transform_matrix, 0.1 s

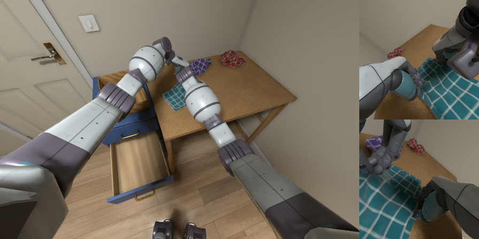R 823 -32 830, -1 -1 -100, 65 -76 0, 19, tips 21 38 153, 30 78 155, 6 78 154. L 929 85 895, 0 1 -100, -45 89 1, 0, tips 22 -53 151, 31 -69 154, 6 -66 152. Base. Head 7 54. Camera 154 9 1488, 58 7 -81, 12 -99 0
right matrix: 0.757 0.654 -0.012 0.823 0.654 -0.757 -0.008 -0.032 -0.015 -0.002 -1.000 0.830; gripper: 0.019; thumb: 0.021 0.038 0.153; index: 0.030 0.078 0.155; middle: 0.006 0.078 0.154
left matrix: -0.893 -0.450 0.003 0.929 -0.450 0.893 0.011 0.085 -0.007 0.009 -1.000 0.895; gripper: 0.000; thumb: 0.022 -0.053 0.151; index: 0.031 -0.069 0.154; middle: 0.006 -0.066 0.152
base: 0.000 0.000 0.000
head: 0.120 0.950

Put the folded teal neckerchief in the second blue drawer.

right matrix: 0.745 0.667 -0.012 0.824 0.667 -0.745 -0.009 -0.032 -0.015 -0.002 -1.000 0.834; gripper: 0.023; thumb: 0.021 0.034 0.153; index: 0.030 0.082 0.155; middle: 0.006 0.082 0.154
left matrix: -0.893 -0.450 0.002 0.929 -0.450 0.893 0.011 0.085 -0.007 0.009 -1.000 0.893; thumb: 0.024 -0.071 0.143; index: 0.029 -0.054 0.148; middle: 0.007 -0.064 0.151
